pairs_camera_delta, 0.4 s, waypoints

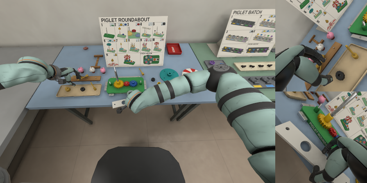R -36 57 575, 1 54 84, -22 -82 53, 22, tips 13 15 91, 14 62 91, 5 37 54. L -343 -59 545, 0 54 84, -15 83 -54, 35, tips 13 -15 104, 20 -63 105, 5 -64 105. Base. Head 1 46. Camera 517, 0 -54 -84

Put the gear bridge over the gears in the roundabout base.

R: position x=+1 y=-5 z=-4 rotation rx=-0.3 ry=-0.2 rz=+0.1 grip=-15 thumb thumb_x=+1 thumb_y=+12 thumb_z=-3 index index_x=+2 index_y=-12 index_z=-4 middle middle_x=+0 middle_y=+0 middle_z=+0 | L: position x=+0 y=+0 z=+0 grip=+1 thumb thumb_x=+0 thumb_y=+0 thumb_z=+0 index index_x=+0 index_y=+0 index_z=+0 middle middle_x=+0 middle_y=+1 middle_z=+0 | base forward=+0 left=+0 turn_left=+0.0
